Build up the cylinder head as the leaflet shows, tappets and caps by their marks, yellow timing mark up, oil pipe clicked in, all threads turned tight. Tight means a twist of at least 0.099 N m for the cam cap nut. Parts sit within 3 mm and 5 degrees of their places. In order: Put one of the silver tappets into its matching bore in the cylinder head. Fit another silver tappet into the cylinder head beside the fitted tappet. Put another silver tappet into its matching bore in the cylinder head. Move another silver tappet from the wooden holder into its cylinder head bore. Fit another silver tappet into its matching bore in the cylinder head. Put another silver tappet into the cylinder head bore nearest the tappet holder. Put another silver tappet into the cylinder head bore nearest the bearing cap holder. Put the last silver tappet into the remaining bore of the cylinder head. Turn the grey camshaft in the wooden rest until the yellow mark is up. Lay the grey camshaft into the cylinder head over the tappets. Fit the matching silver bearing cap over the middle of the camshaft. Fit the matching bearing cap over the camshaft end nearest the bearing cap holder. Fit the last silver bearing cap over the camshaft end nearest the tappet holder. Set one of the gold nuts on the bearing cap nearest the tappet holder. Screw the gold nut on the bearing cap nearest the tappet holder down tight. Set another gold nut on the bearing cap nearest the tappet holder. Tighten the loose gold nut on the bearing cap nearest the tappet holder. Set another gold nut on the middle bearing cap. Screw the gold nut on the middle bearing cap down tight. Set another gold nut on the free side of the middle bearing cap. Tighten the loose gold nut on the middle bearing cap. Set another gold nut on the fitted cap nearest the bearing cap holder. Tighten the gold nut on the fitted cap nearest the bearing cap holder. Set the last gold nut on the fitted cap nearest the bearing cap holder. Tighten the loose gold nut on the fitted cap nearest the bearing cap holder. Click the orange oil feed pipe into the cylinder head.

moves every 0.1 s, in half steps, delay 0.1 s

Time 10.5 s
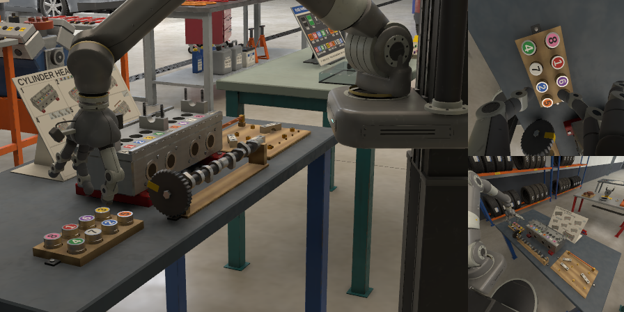C517 R427630608497600504435495575045t500465676i530622659m500533678r470624657e509504624

R519542512500522500500r500500501
R509520505500510500500r500500501
hold
hold
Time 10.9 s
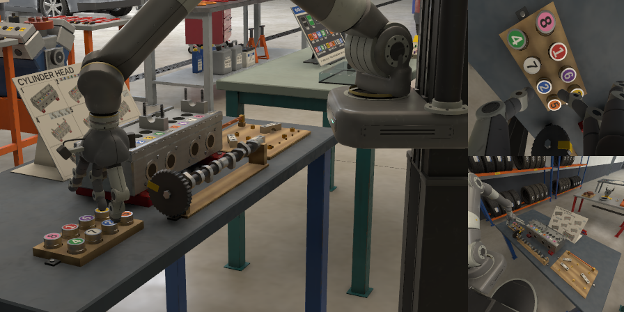C517 R431638611498600505446495584045t500465676i530622659m500533678r470625657e508507622

hold
Rr500501499
hold
hold
Rr500502498
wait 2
R500516500
R500532500
R500536500
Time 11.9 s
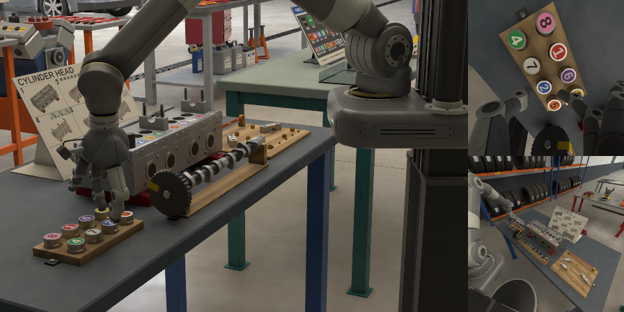C517 R431639611498600505446495584045t500465676i530622659m500533678r470623659e508508622

R500530500
R500518500
hold
hold
